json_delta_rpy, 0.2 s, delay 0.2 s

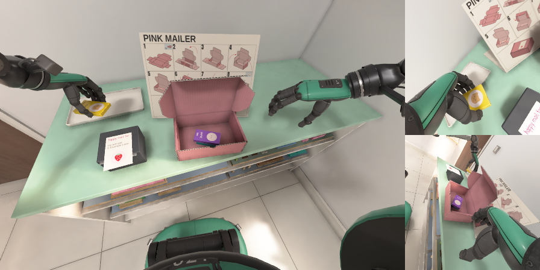R 414 -310 151, 8 15 -99, 46 87 17, 81, tips 16 -1 125, 21 95 125, 4 94 126, -13 95 122, -28 96 107. L 553 281 126, -5 -9 -99, -98 21 3, 53, tips 14 -11 124, 21 -79 126, 4 -80 125, -12 -81 122, -27 -85 109. Base. Head -8 42. Camera 175 -12 442, 57 -10 -81, -14 -99 3

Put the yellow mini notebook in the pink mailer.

{"left": {"position": {"x": -35.6, "y": -31.7, "z": 3.9}, "rotation": {"roll": 0.2, "pitch": 1.2, "yaw": -4.8}, "grip": 0.40}}
